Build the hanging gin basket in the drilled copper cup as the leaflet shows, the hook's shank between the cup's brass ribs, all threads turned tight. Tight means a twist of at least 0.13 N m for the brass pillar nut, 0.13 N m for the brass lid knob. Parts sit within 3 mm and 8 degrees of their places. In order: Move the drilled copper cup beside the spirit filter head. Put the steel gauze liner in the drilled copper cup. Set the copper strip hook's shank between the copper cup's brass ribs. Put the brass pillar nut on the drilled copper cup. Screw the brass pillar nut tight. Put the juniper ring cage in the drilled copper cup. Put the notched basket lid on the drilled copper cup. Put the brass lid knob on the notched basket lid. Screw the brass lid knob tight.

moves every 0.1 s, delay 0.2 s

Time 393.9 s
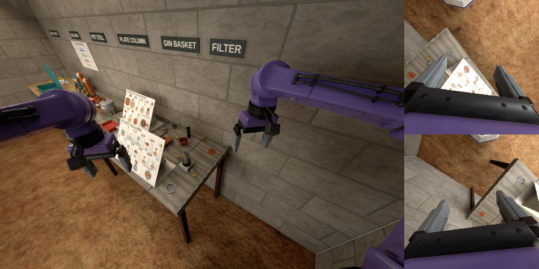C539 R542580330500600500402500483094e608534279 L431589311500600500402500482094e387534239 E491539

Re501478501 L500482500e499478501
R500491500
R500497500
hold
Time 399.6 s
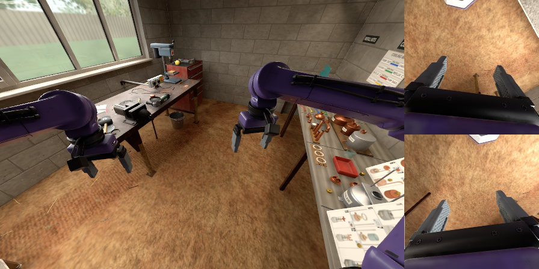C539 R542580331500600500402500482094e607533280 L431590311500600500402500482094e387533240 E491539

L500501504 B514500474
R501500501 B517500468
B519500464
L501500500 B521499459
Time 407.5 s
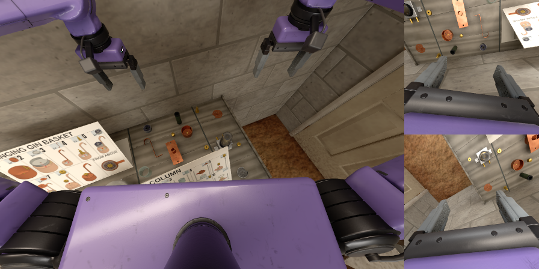C566 R555571332500600500400500495094e613523272 L442580327500600500400500495094e390523261 E498566

R464530502500492500500
R456547503500490500500e482505530
R452556503500489500500e479509535
R451560503500488501500e476512538
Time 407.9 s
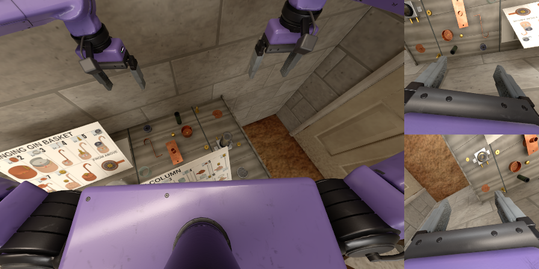C565 R549573332500600500400500491088e610522275 L442580327500600500400500495094e390523261 E498566

R451561503500488501500e472513539
R451561502501488501500e468515539
R450561502501488501500e465517539
R450561502501488501500e462521539
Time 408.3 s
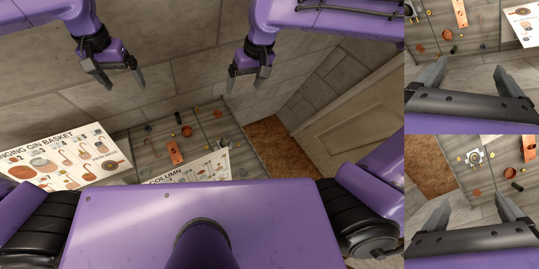C566 R535590333501600499402501479088e603525286 L442580327500600500400500495094e390523261 E498566

R450561503500488501500e459524538
R450561503500488501500e456527536
R450561503501488501500e454530533
R450561503501488501500e453533530
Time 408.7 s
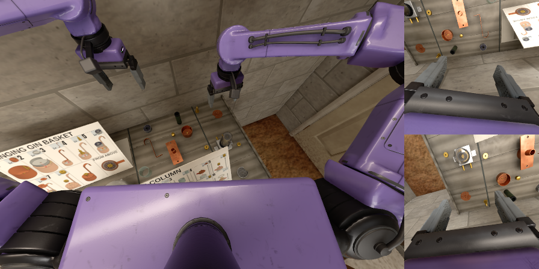C566 R520609334501600500406501467088e592530298 L442580327500600500400500495094e390523261 E498566

R450561502501488501500e451537527
R450561502501488501500e451539523
R450561503501488501500e449542519
R450562503501488501500e449547515
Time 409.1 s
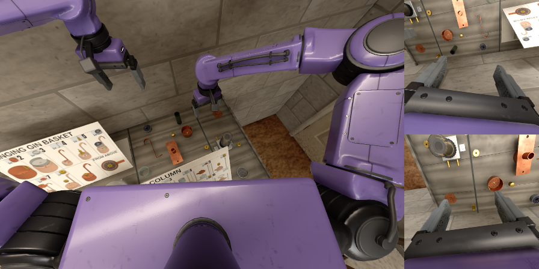C566 R505627335501600499410501456088e577539307 L442580327500600500400500495094e390523261 E498566

R451562503501489501500
R455562502501490501500
R461561502501491501500
R472552502501493501500e467542499
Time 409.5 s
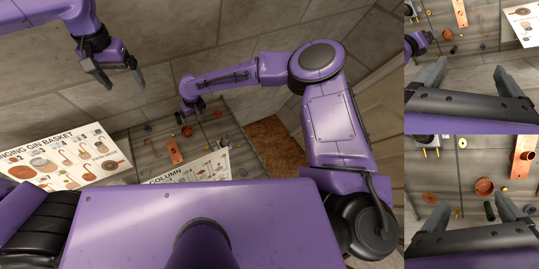C566 R490646335501600499417500445088e561553313 L442580327500600500400500495094e390523261 E498566

R483540501e478533498
R492524501
hold
hold
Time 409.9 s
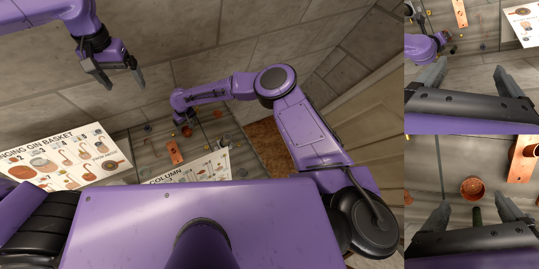C566 R480663336500600499421500438088e549566312 L442580327500600500400500495094e390523261 E498566

hold
hold
R500508500
R501516500
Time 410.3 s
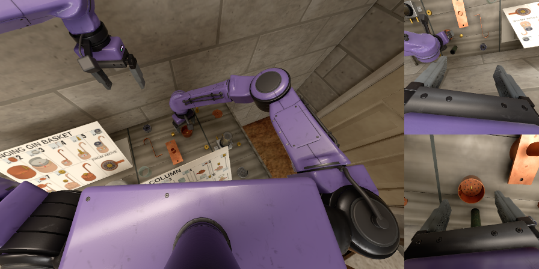C566 R479665336500600500422500438088e548568312 L442579327500600500400500495094e390522261 E498566

R501528500
R501535500500499500500
R501536500e492528496
R500533500
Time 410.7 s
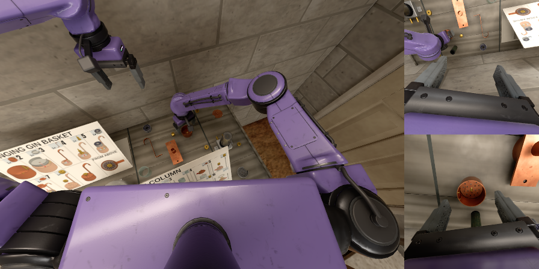C566 R479670336500600500422500438088e547570312 L442579327500600500400500495094e390522261 E498566

R500525499500500500500
R501517499
R501509500
hold
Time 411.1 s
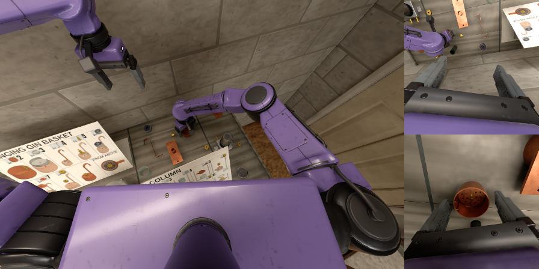C566 R479681336500600500422500437088e544579310 L442580327500600500400500495094e390523261 E498566

R500502500
hold
hold
R500500500
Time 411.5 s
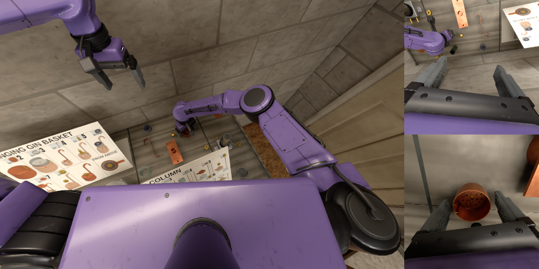C566 R479682336500600500422500437088e544580310 L442580327500600500400500495094e390523261 E498566

R500499500500500500493
hold
R500499500500500500493
R500500500
R500500500500500500493
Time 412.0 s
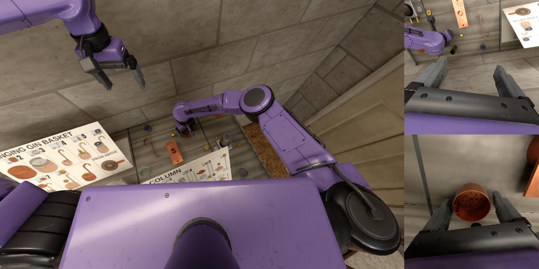C566 R479682336500600500422500437081e544580310 L442580327500600500400500495094e390523261 E498566

hold
R500500500500500500493
hold
R500500500500500500493
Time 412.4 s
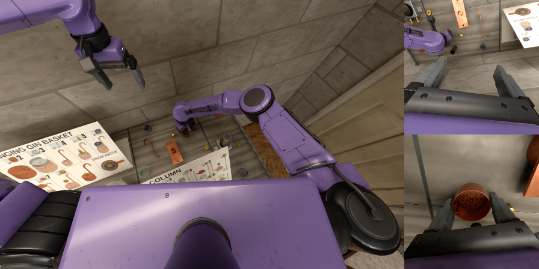C566 R479682336500600500422500437070e544580310 L442580327500600500400500495094e390523261 E498566

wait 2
R500497500500500500504
R500492500
R500484500
R500476500
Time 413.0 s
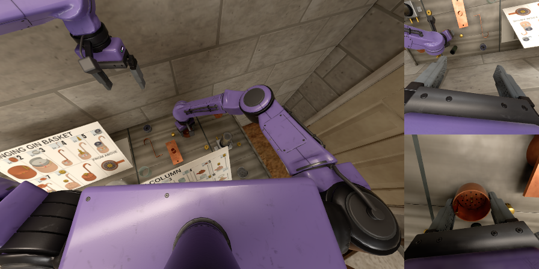C566 R479682336500600500422500437066e544580310 L442580327500600500400500495094e390523261 E498566

R500473500
R501475500
R500482499
hold
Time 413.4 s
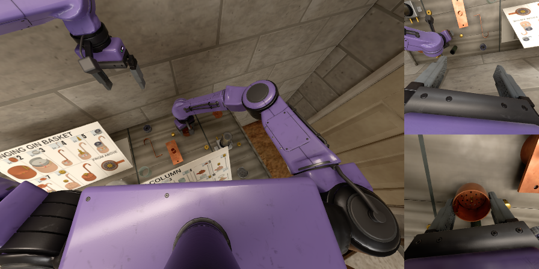C566 R479676336500600500422500438066e545575311 L442580327500600500400500495094e390523261 E498566

hold
hold
hold
R503493501500497500500e506500502
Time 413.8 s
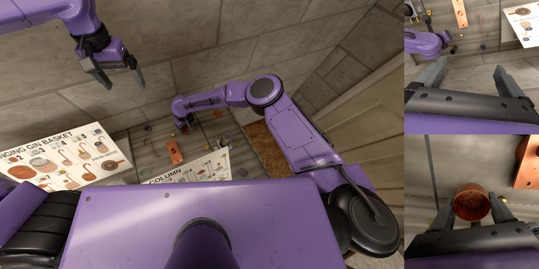C566 R479672336500600500422500437066e546572312 L442580327500600500400500495094e390523261 E498566

R508488501500492500500
R521489503500479500500
R533494504500466500500
R544500505500456500500e541500506
